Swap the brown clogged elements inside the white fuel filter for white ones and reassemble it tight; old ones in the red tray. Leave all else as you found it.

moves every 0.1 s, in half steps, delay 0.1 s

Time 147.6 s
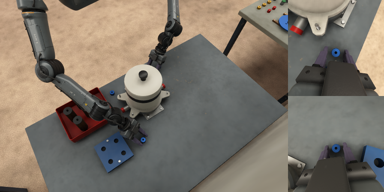C562 R498746317562571466452500412045e393672378 L510746429464583458424500564052e543669530

R500500500500500500460
L500500500500500500463
hold
hold
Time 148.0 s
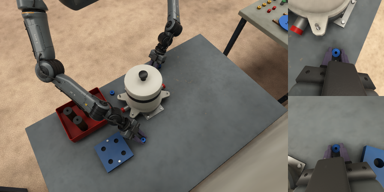C562 R498746317562571466453500412026e393672378 L510746429464583458424500564027e543669530

R500496500 L500498500
R499478502500498500500 L500490500
R496460502500494500500 L500480500
R491460511500484500500 L499474497500498500500e511486502
R485470524503472499500 L500470496
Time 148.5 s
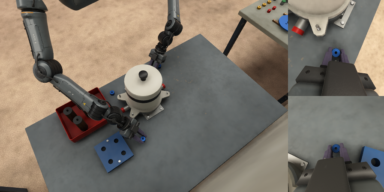C562 R497741317562571468454500411026e391671377 L510744429464584458424500565027e544668530

R480478532503468499500 L504470486500494500500
R477478537500466500500 L508470476500488500500
R473480542500466500500 L510468469500486500500
R473480547500464500500 L512468465500486500500
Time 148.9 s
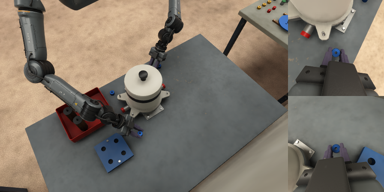C562 R493735324568571483475500403026e383667373 L511738426467584456420500560027e546666529

R474478550500464500500e467476484 L512468463500486500500
R476476549500466500500 L510468461500486500500
R478476550500466500500 L507470462500486500500
R482476555501466498500 L504474464500488500500
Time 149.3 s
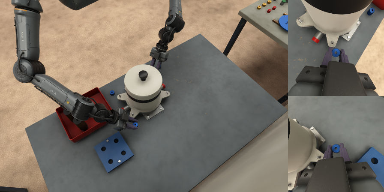C562 R488731334570571501501500400026e376663370 L514731418472584453414500551027e546667524

R485478554502466501500 L496484469500490500500
R490484553502468501500 L492492471500492500500
R497498543500476500500 L492504479
R500510531500482500500 L495512490500498500500
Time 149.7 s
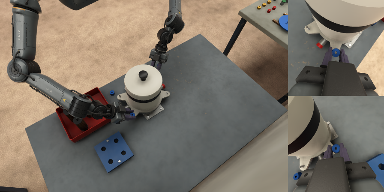C562 R484726346568571519526500403026e374659368 L513727411475584451410500544027e545668518

R501510517
L500502500
hold
hold
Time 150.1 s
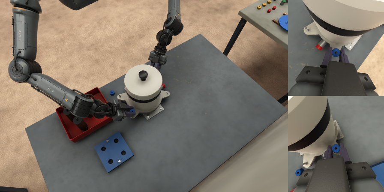C562 R484728351566571524534500406026e375659368 L513728410476584451410500543027e545669517

R500508500 L501508498
R502516501 L503514499
R502518501501500498500 L500518500498500499500
R501516498 L499518502
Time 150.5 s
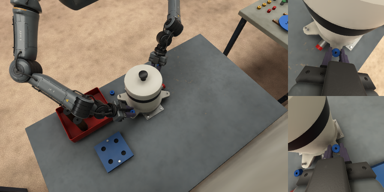C562 R484730351566571524534500406026e376660369 L513730410476584451410500544027e544669517

R500520500 L500524500
R503516499498502499500 L499520497500502500500
R503510499498516499500 L501506498500514500500
R503504499500530500500 L499504497500528500500
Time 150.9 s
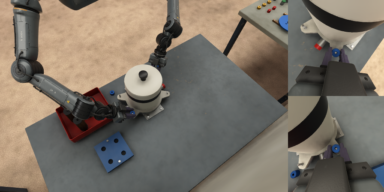C562 R484733350567571523532500405026e376661369 L513733410475583451411500545027e543670518

R503504499500536500500 L499504497500536500500
R503504499500534500500 L499504497500534500500
R503504499500522500500 L501504498500520500500
hold
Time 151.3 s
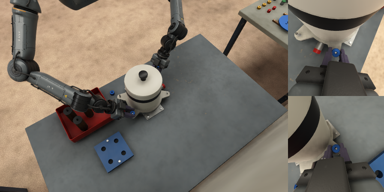C562 R484733350571571506508500400026e369665374 L512734410464583458424500565027e545668513

hold
R503504499500500500510 L501504498500500500510
R503504499500500500505 L501504498500500500505
hold
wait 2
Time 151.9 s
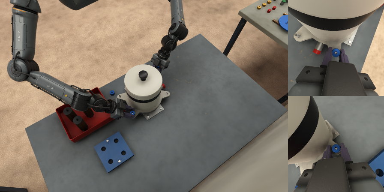C562 R484733350571571505507500400031e368666375 L513734410463583459425500566029e546668512

hold
R501498498 L497498498
R510498495 L484498492
R520496494 L475498484
